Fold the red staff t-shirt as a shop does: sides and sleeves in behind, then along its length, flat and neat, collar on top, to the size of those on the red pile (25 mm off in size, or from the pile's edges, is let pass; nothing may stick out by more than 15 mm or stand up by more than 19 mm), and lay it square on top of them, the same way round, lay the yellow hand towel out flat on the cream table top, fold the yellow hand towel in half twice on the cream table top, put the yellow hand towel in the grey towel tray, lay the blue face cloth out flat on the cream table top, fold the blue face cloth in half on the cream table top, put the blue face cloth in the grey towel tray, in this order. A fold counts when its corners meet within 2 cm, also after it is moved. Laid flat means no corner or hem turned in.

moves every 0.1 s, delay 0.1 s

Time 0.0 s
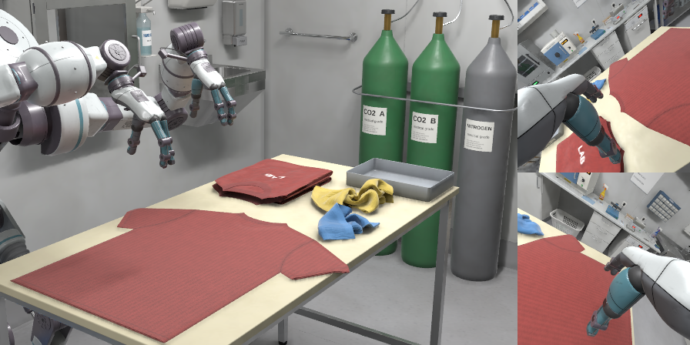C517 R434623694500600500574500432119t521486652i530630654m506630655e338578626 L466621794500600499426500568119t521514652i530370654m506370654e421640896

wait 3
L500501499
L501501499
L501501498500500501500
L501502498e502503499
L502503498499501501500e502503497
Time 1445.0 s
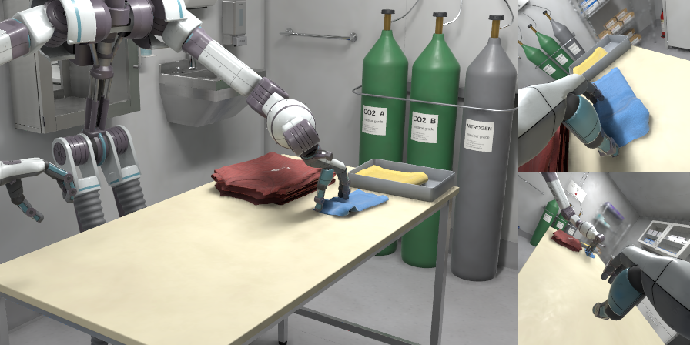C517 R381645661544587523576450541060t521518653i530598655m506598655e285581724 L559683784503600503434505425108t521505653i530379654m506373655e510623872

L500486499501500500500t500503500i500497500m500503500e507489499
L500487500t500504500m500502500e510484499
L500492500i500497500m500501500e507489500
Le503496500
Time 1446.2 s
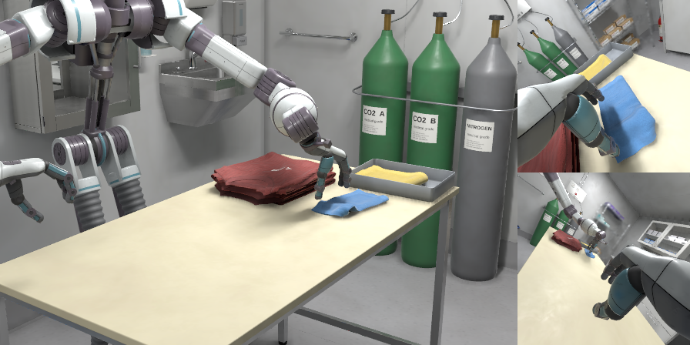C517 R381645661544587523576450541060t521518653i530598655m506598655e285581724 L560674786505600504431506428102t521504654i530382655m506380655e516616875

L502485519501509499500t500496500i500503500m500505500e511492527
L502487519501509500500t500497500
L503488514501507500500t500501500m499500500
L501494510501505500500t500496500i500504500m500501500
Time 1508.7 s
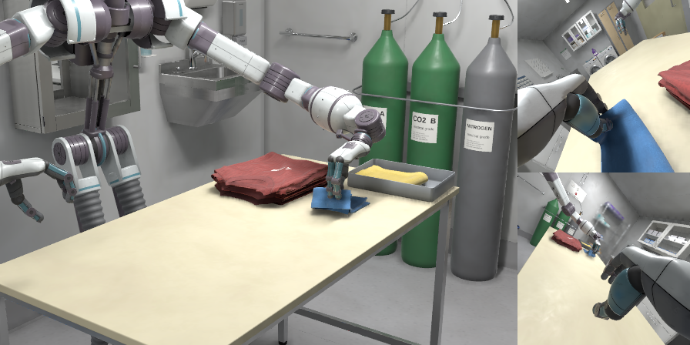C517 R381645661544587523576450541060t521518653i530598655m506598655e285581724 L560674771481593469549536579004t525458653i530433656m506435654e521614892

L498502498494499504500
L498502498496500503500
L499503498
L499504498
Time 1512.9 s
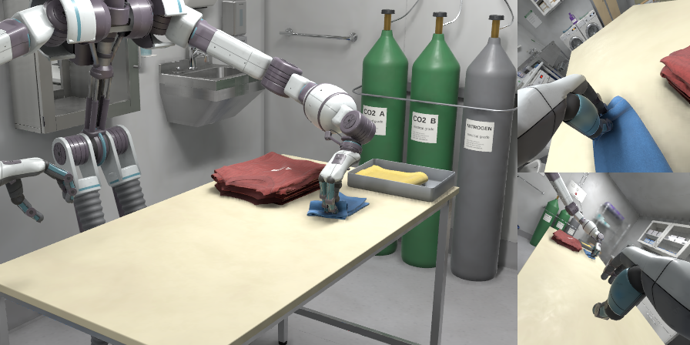C517 R381645661544587523576450541060t521518653i530598655m506598655e285581724 L558683767499600498552502585004t525459654i530434656m506436653e522607883

hold
L500502500
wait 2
Lt498482494i499514495m500503499
Lt497496497i500499499m499490501
Lt496516500i500479501m500475502
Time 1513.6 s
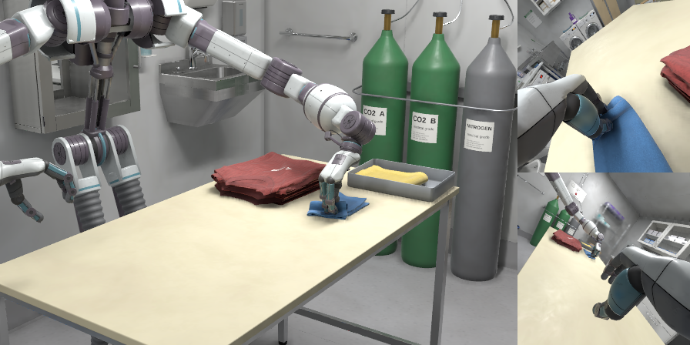C517 R381645661544587523576450541060t521518653i530598655m506598655e285581724 L557684767499600498552502585005t525460654i529434656m506436654e522607883

Lt496527500i500463500m500463501
Lt498529500i500470499m501469500
Lt499522498i500475496m500478498
Lt500514498i500485496m500488498
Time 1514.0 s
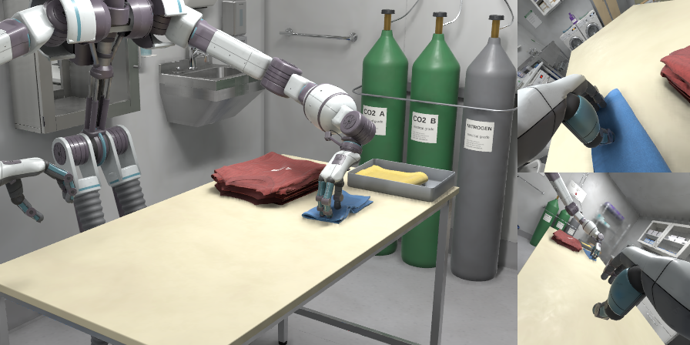C517 R381645661544587523576450541060t521518653i530598655m506598655e285581724 L558684767499600498552502585066t521485653i530400655m506398654e522607883

Lt500509499
Lt500507500i500498500m500493500
Lt500493501i500509502m500502501
L500501500t501484501i500515502m500507501
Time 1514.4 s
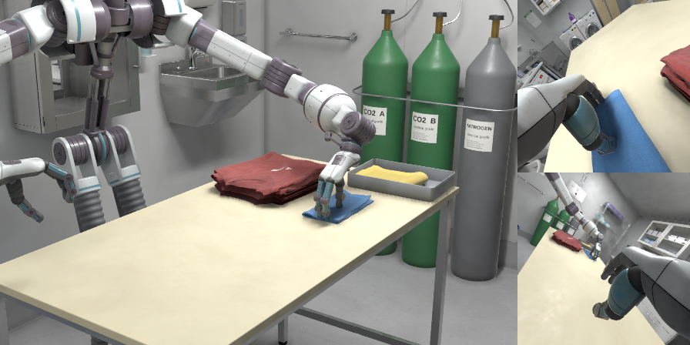C517 R381645661544587523576450541060t521518653i530598655m506598655e285581724 L557684766499600499552502585086t521495652i530389653m506388653e522608882

L500502500t501479500i500516501m500509501
L500503500t501483499i500511500m500507500
L500503500i500507500m500507500
Lt500496500i500504500m500506500
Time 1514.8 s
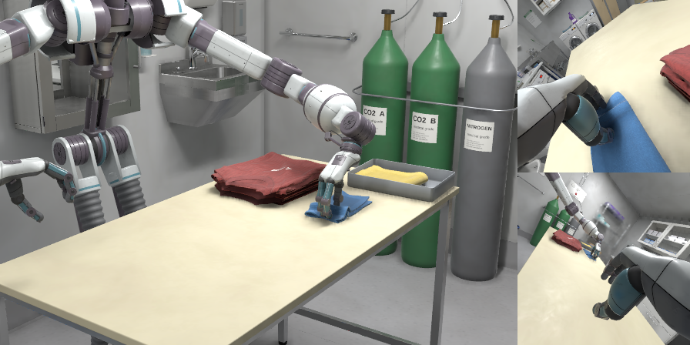C517 R381645661544587523576450541060t521518653i530598655m506598655e285581724 L558684767499600499552502585052t522475652i530407654m506398654e522608882

Lt500500501m500505500
Lm500504500
Lt500501500i500501500
L500503500i500501500m500502500
hold
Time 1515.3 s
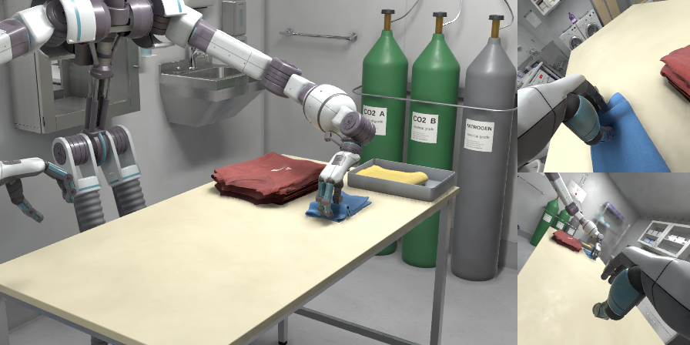C517 R381645661544587523576450541060t521518653i530598655m506598655e285581724 L557684766499600499552502585046t522474653i530410654m506405654e522608882

Lt500502500
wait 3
Lm500500501
Lt500502501
hold
hold
Lm500501500
L501502501
hold
hold
L500503500
hold
hold
Lt500501500
hold
hold
L501500501
L501497501
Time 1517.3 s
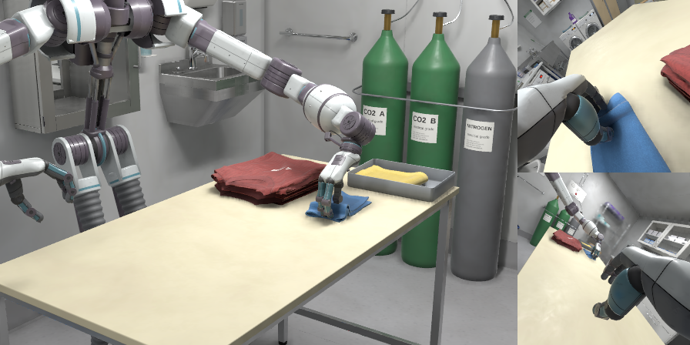C517 R381645661544587523576450541060t521518653i530598655m506598655e285581724 L557684766499600499552502585046t522475653i530410654m506406654e522608882

L501492500
L500488500
L501486501
L501488501t500504500i500495500m500499500
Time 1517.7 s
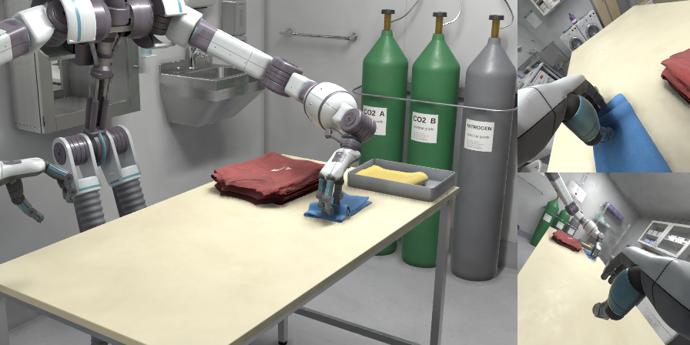C517 R382645661544587523576450541060t521518653i530598655m506598655e285581724 L558681766499600498552502585046t522475653i530410654m506406654e523607883

L500492500500501500500t500508500i500491500m500495500
Lt500510500i500489500m500492500
Lt500509500i500491500m500492500
Lt500505500
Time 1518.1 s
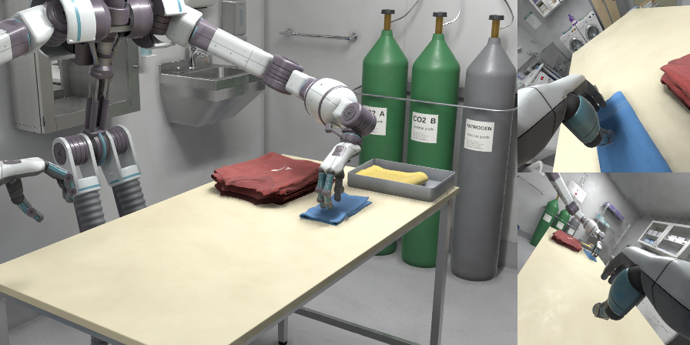C517 R381645661544587523576450541060t521518653i530598655m506598655e285581724 L558677767499600498553502585060t522482653i530402654m506401655e523605884

hold
L501500501
L503498502499500501500
L507495504497500502500
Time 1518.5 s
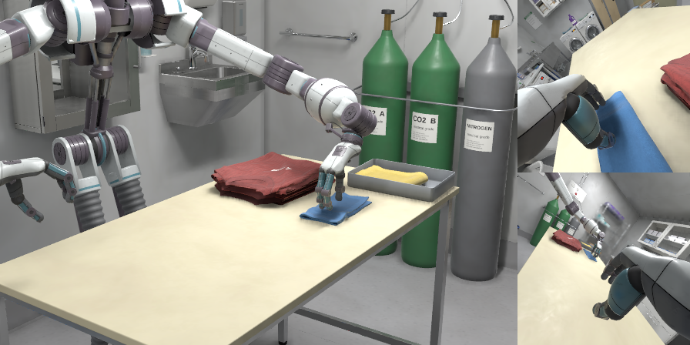C517 R381645661544587523576450541060t521518653i530598655m506598655e285581724 L558677767499600498553502585070t521487653i530397654m506397654e523605884

L512491508495499503500
L516488511494500504500
L520487513492500505500
L521488514491500506500
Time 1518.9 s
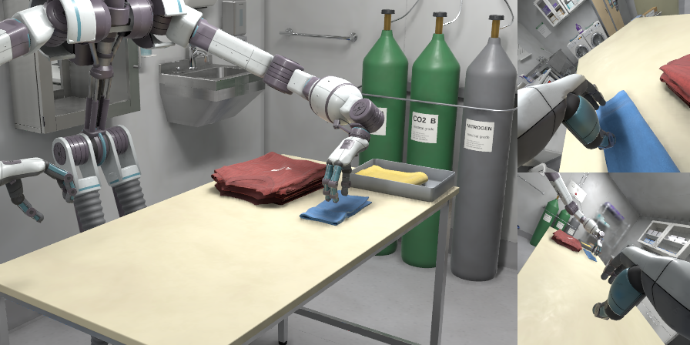C517 R381645661544587523576450541060t521518653i530598655m506598655e285581724 L563672770494599490552511584070t521487653i530397654m506397654e524606887

L521491515492500506500e501500506
L521493514492500505500e501499502
L522497515492499505500e499501498
L522501515492500505500e498502493
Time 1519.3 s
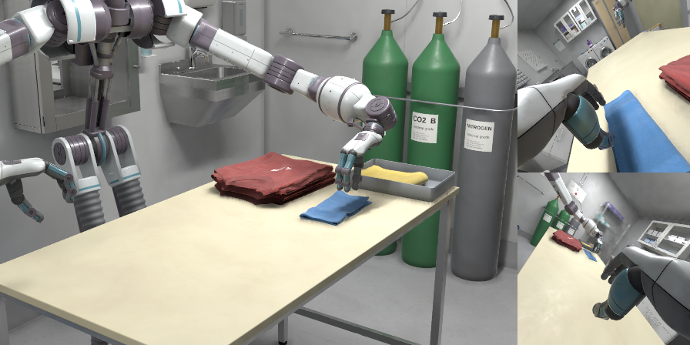C517 R381645661544587523576450541060t521518653i530598655m506598655e285581724 L572668776486596477551527582070t521487653i530397654m506397654e524606889

L523503516492500505500e498500487
L523503516492500505500
L523501515492500505500
L520504514494500504500
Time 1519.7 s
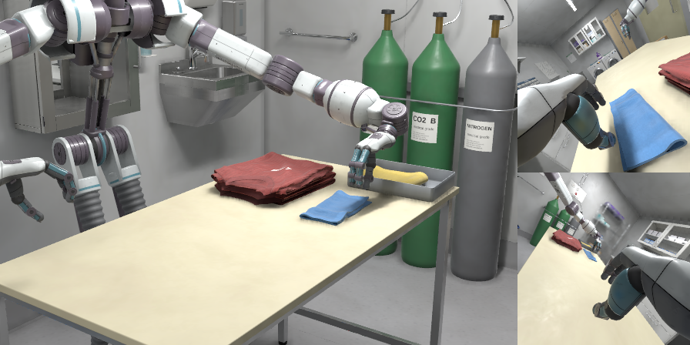C517 R381644661544587523576450541060t521518653i530598655m506598655e285580724 L582669783478591465548541577070t522487653i530397654m506397654e523606884

L515502510496500503500
L509500506498500502500
hold
L500501501501500500500
